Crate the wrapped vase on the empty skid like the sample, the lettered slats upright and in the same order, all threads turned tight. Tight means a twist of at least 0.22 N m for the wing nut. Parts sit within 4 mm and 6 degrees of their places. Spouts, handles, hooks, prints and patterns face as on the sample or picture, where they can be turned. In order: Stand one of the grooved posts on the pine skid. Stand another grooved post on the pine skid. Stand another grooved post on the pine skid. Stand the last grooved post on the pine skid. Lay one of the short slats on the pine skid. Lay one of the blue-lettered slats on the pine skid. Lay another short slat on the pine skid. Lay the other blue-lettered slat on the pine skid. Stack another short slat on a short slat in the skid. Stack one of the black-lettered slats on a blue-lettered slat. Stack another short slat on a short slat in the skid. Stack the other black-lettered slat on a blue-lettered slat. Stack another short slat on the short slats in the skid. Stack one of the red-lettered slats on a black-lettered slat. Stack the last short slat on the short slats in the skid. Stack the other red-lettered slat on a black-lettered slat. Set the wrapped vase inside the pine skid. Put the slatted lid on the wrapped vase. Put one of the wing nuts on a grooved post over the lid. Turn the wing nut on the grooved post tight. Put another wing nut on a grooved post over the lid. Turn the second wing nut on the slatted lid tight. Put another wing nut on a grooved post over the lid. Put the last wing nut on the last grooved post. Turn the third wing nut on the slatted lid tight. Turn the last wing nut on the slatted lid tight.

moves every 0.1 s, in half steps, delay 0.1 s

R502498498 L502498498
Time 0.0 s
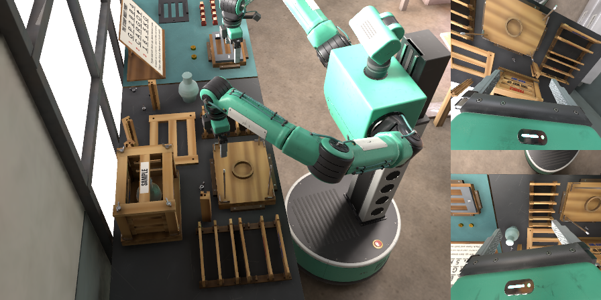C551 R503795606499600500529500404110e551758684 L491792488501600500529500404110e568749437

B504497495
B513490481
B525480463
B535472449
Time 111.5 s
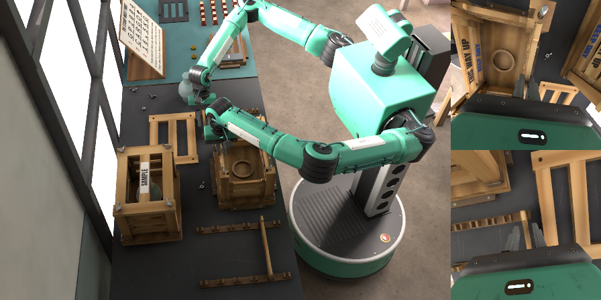C551 R474863572504594466401500489028e522784664 L492835510500600500401500489008e565771452

R502502498
hold
hold
R502498500500500502472 L502500498500500500516
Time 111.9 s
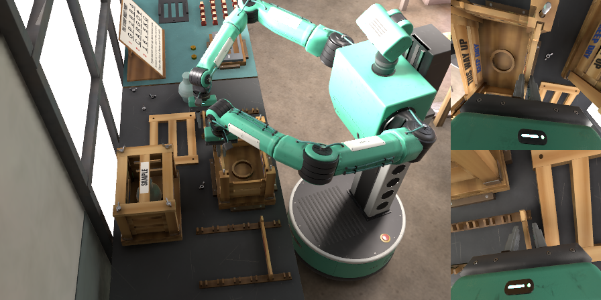C551 R474864572504594466401500489028e522784664 L492835510500600500401500489008e565771451

hold
R502496498500500500500
R502496498
hold
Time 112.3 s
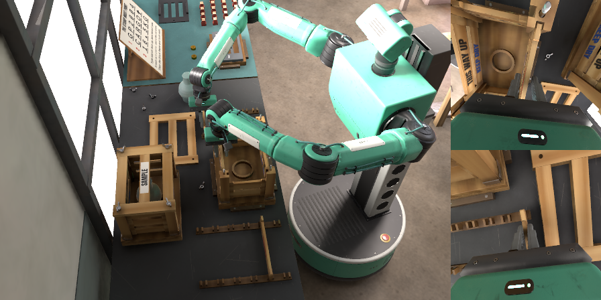C551 R474864572503594466401500489008e522784664 L492836510500600500401500489024e565771451

hold
R502476498 L504474499e500484508
R502450498 L507452495
R502420498500508500500e509466504 L530454474
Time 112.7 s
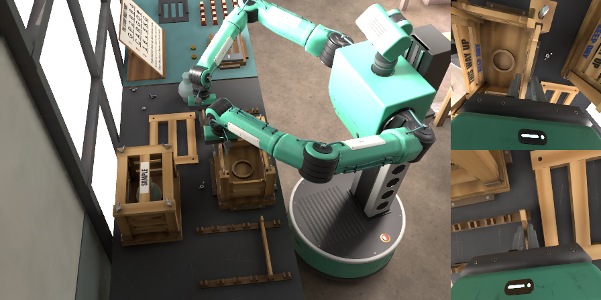C551 R474859572503594466401500489008e523782665 L493831510500600500401500489024e566768451

R502400498500518500500 L554470448500500500500
R503388496502526500500 L569494431
R501388496500530500500 L575516424500500500506e555500422
R502390490500534500500 L575530422e559506422
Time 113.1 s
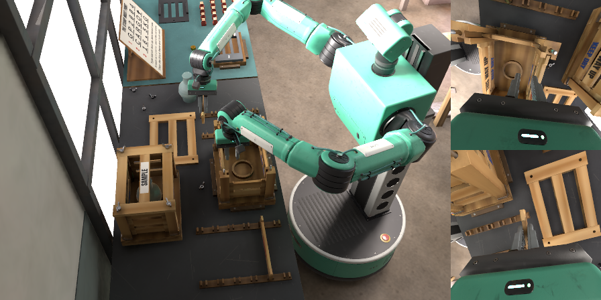C551 R474839572498594466400499504008e526775667 L504828498500600500401500489024e573765440

R506396479500536500500 L571532423e560514427
R516408454500538500500 L566534418e564520429
R526422434500540500500 L559534412e565522434
R533444417502542500500 L550534406e566526438
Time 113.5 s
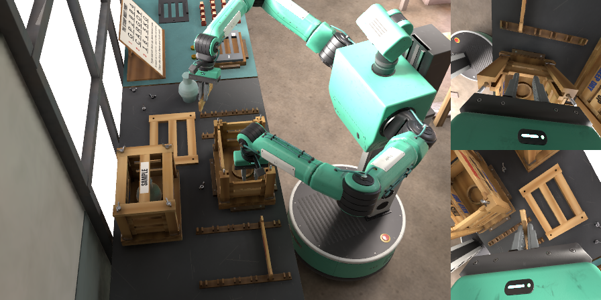C551 R476818565489594467405500532008e529765665 L519836481500600500401500489030e588767423

R538466406500544500500 L543536403e564528446
R539482402500544500500e486440409 L535536401e563528452
R541490402500544500500e488440400 L527534399e558528459
R541490402500544500500e493444394 L521532398e552528464
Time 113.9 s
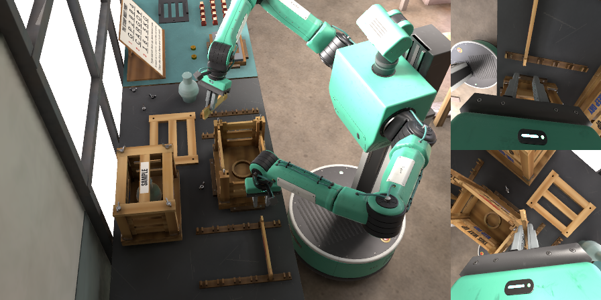C551 R483812545479594474421499561008e526751649 L527844459500600500401500489030e603773410

R541492402498544500500e499448387 L515532397e549528471
R541492402498544500500 L514534405e542526476
R543492403500544500500 L511534418e532524482
R542490405500542500500 L508530440e519518490
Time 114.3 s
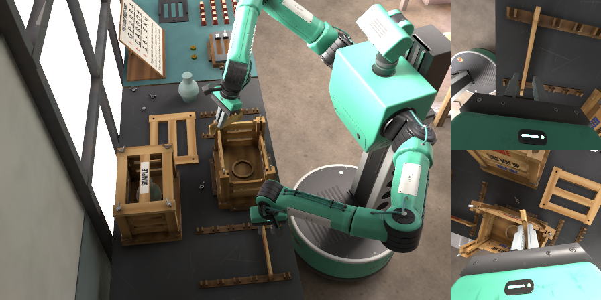C551 R492810523471594482446500584008e526739625 L531852437500600500401500489030e614779403

R542490407498538502500 L507524467
R542490407498536502500 L502510488
R541492408500534500500
R539498412500530500500 L499496504500500502500
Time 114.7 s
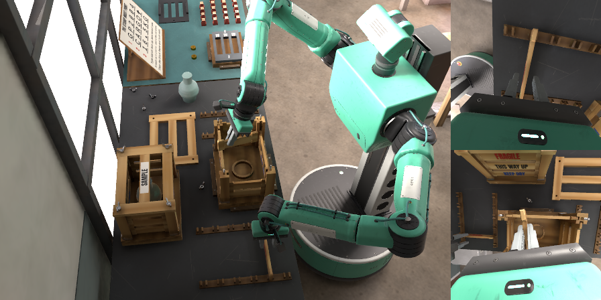C551 R502809498467594492475500597008e533732592 L531856430500600500401500489030e618782401

R535502421498524500500
R526506444498516500500
R517510469500510502500
R508506489 L501496504
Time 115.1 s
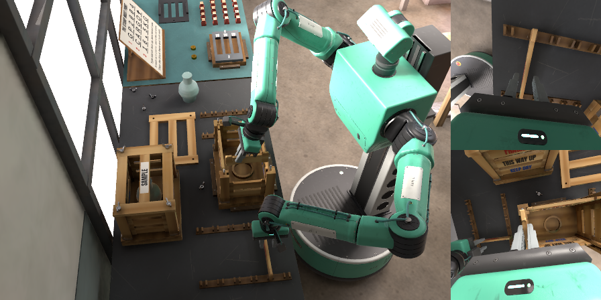C551 R508811485466594497489500599008e537734576 L531856430500600500401500489030e618782401

R502500498498500500500
hold
R501498504
hold
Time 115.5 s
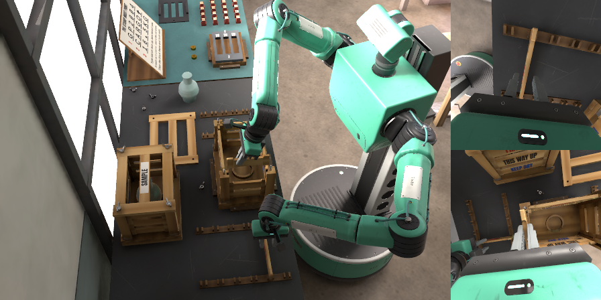C551 R508811484466594496489500599008e537734576 L531856430500600500401500489030e618782401

hold
R501498504 L501498504
R501498506
hold
L499496504
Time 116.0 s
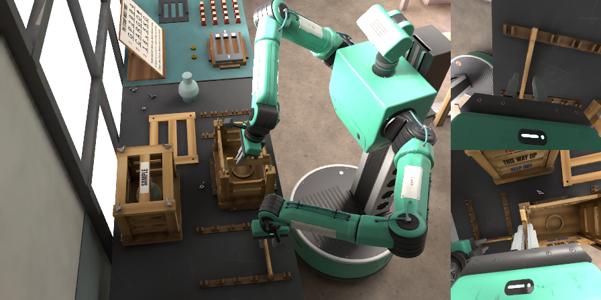C551 R508811485466594496489500599008e537734577 L531856431500600500401500489030e618782401

hold
L502498502
hold
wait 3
R501512504
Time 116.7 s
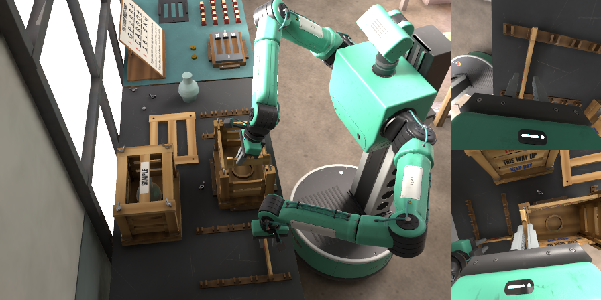C551 R508811485466594496489500599008e537734577 L531856431500600500401500489030e618782401

R501528504502500500500
R502536502
R502534502
R501524504
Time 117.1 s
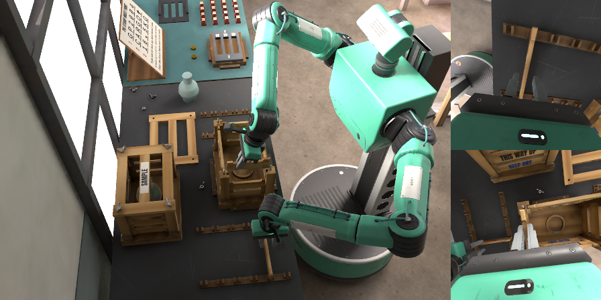C551 R508818485466594497489499599008e536736575 L531856431500600500401500489030e618782401

R501514504
R502510502
R502510502e500504492
hold
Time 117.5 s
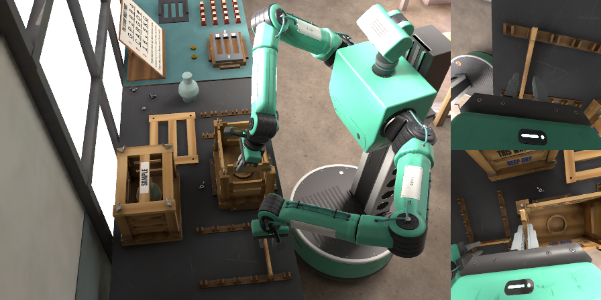C551 R508821485466594497489499599008e535737574 L531856431500600500401500489030e618782401

hold
hold
R502518502 L502512502
R502538502 L500528502
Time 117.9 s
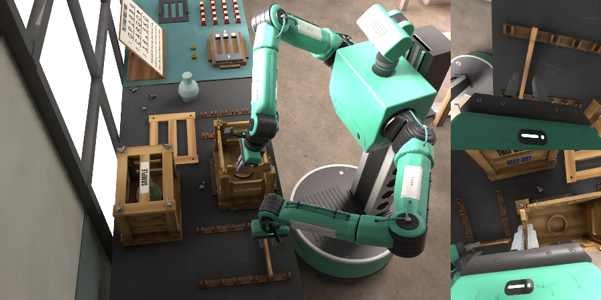C551 R508822485466594497489499599008e535737574 L531856431500600500401500489030e618782401

R502542502 L500538502
R502534502 L502540502
R501526504 L502532502
R501518504 L502522502
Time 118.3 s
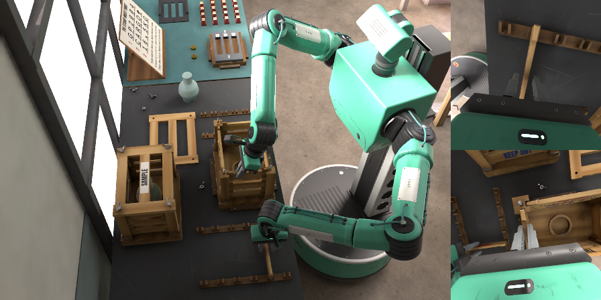C551 R508831485466594497489499599008e534740572 L531865431500600500401500489030e617785401

R502508502
L502502502
hold
R502500502498500500516 L502498502500500500470
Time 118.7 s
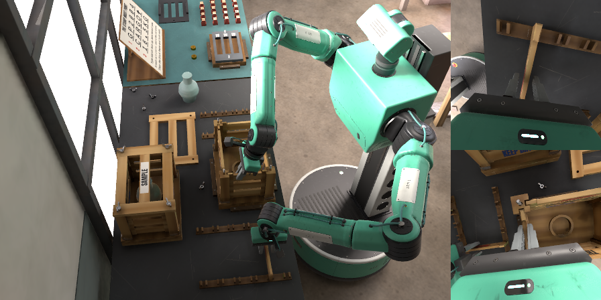C551 R508833485466594497489499599008e533741571 L531868431500600500401500489030e616787401

hold
R502498502500500500500
hold
hold
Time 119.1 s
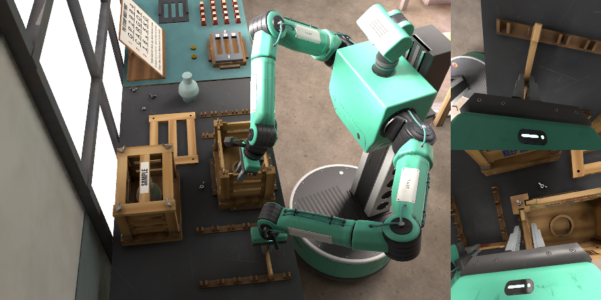C551 R508833485466594497489500599024e533741571 L531868431500600500401500489008e616787401

hold
R501474504 L502476502
R501448506 L502452502e502478502
R496424520500500498500 L501424504e505466503
R488414536501500496500 L501404504e507464504
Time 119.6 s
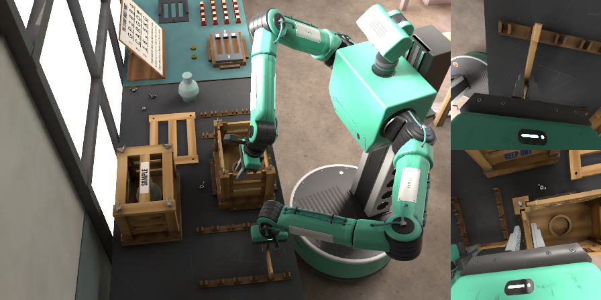C551 R508826485466594497489499599024e534738575 L531861431500600500401500489008e618782401

R476428565499500494500 L503394505e505464505
R468456587499500494540 L503394507e503464507
R463482599501500494540 L502396521e498464510
R462500603501500494530 L501400537e489462514
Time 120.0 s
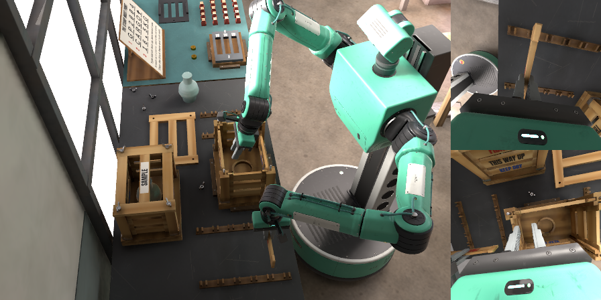C551 R502813500470595496489500599047e532733593 L531838432500600500401500489008e620774402

R462510604502500492500 L503416556e480462518
R462512604502500492500 L503430576
R462512603502500492500 L503450593
R462510603502500492500e489516582 L504468601
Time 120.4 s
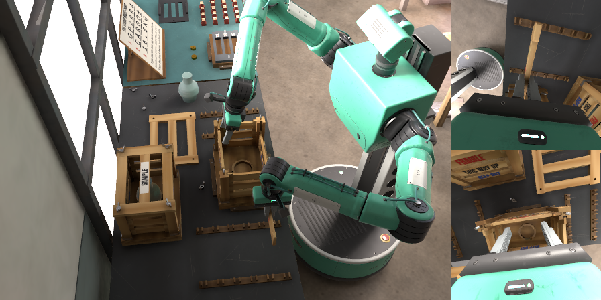C551 R494815523475597497489500599066e528736614 L531821445500600500401500489008e615766406

R462512603502500492500e484532587 L503480605
R464512603502502492500e481548592 L502484607
R462512603502502492500 L502484607e449472540
R462512603502500492500e491550584 L503484605e446470544
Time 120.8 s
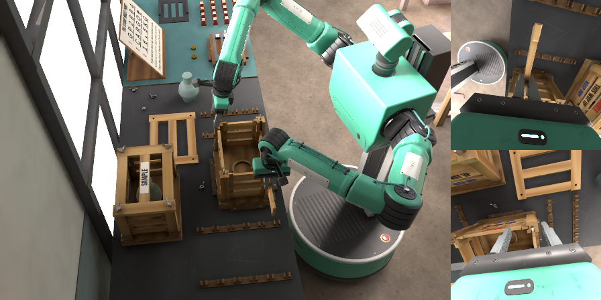C551 R486817542481598498489500599066e526741629 L532817465500600500401500489008e608762411

R465512601502500492500e491558584 L503484603e448476546
R464512603502500492500 L503486605e444476552
R463512601502500492500 L503486605e446476556
R465510599502500492500e505554564 L505486603500502500500e445478558
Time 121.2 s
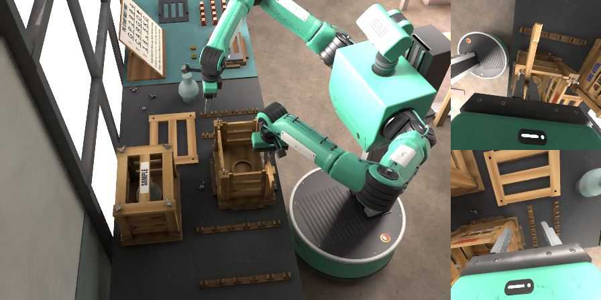C551 R477820565487599499489500599066e525752648 L532814488500600500401500489008e597755422

R465510601502500492500 L505490595e449482557
R462512603501500494500 L503494584e456486554
R463512599501500494500 L502502560
R466510597501500494500 L503508533
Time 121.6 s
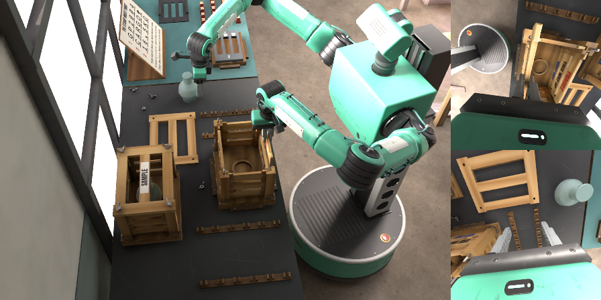C551 R468824590493600499489500599066e529763665 L532812511500600499401500490008e585750436

R466510597501500494500 L503506513
R464510595501500494500e508540530
R467514591503500496500
R471518582503500496500
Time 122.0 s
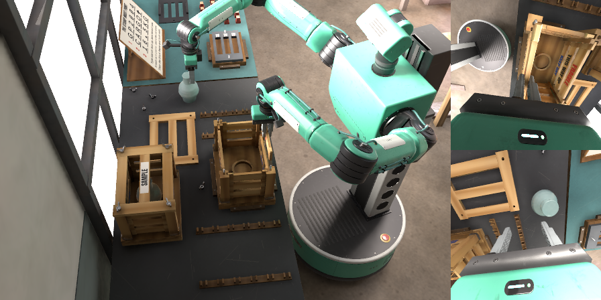C551 R459826611498600499489501599066e532771673 L532814514500600500401500490008e584750437

R480516557
R489514532
R497506514
R502500502500500500500
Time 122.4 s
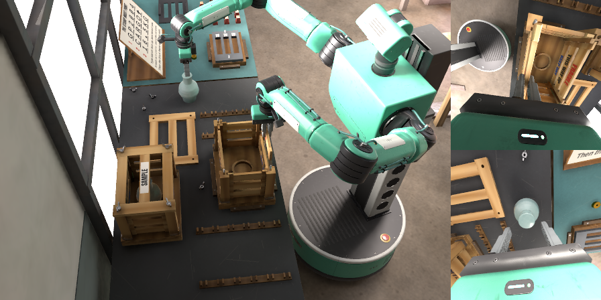C551 R455830623500600500489500599066e533774675 L532813514500600500401500490008e584750437

hold
R502498498
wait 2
R505496497
R503496495 L505498497
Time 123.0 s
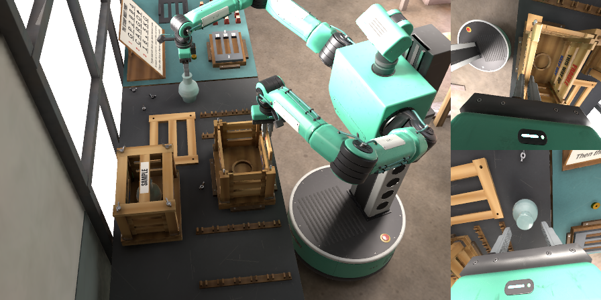C551 R455831623500600500489500599066e533774675 L532813514500600500401500490008e584750437

R503498495
hold
hold
hold
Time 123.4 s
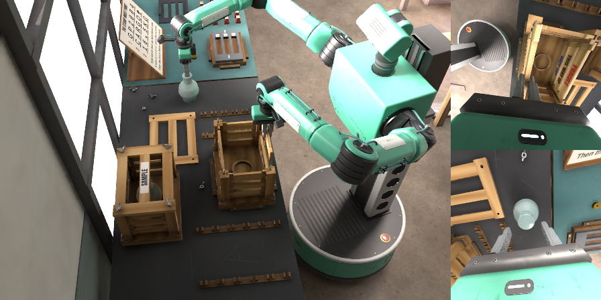C551 R455831622500600500489500599066e533774675 L532813514500600500401500490008e584750437

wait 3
L502514498
L502530498500498498500
L502536498
L502532498e492512498
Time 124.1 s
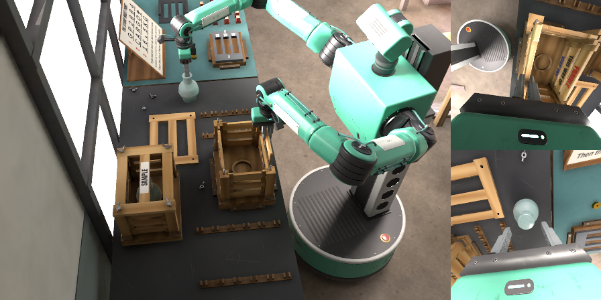C551 R455831622500600500489500599066e533774675 L532817514501600500401500489008e583752437

L502524498
L502514498
L502512498
L502510498
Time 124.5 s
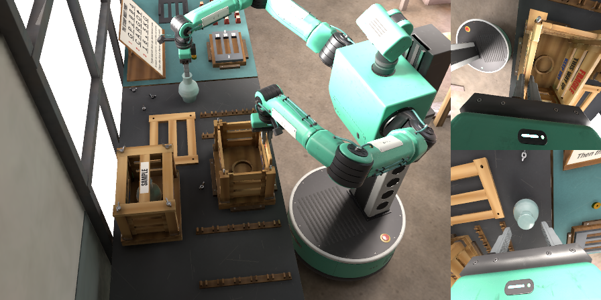C551 R455831622500600500489500599066e533774675 L532823514501600500401501489008e582754437

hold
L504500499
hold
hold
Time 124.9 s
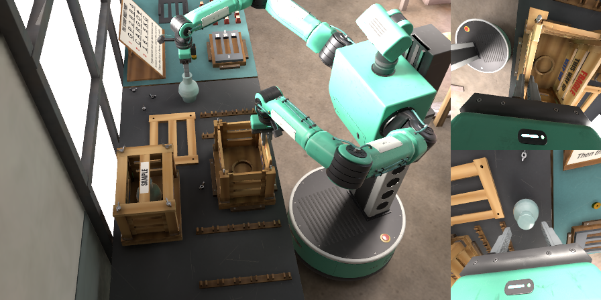C551 R455831622500600500489500599066e533774675 L532824514501600500401501489008e582755436

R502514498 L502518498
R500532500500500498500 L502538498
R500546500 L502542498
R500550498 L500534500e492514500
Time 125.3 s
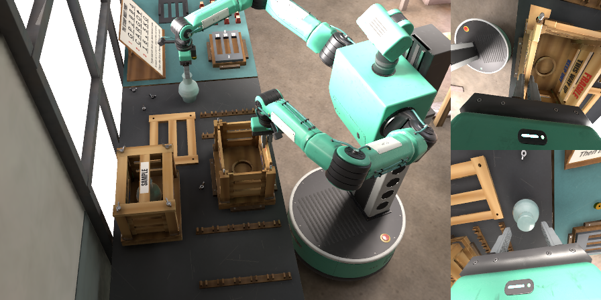C551 R455836622501600500489500599066e532776674 L532830514501600500401501489008e580758436

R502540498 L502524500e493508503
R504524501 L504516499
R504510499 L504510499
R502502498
